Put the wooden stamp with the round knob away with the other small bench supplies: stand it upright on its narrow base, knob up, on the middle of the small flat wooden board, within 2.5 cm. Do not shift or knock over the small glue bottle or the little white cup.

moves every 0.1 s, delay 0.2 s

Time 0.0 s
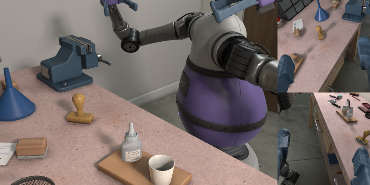C525 R481554541542527413409509459100e487605623 L542537441410542514514497599100e616583402

hold
L498501499500498499500
L494502497499495499500
L487506494498491497500
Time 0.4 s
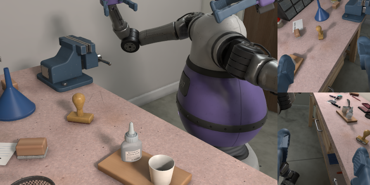C525 R481554541542527413409509459100e487605623 L542537441411543513513497599100e616583402

L480510492498486496500
L473514492498484495500
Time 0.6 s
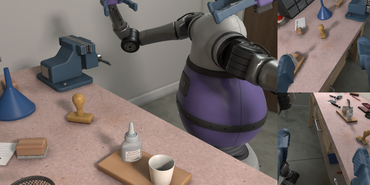C525 R481554541542527413409509459100e487605623 L539538440411545507506498600100e615581401

L468517492499483494500
L466519494500484495500
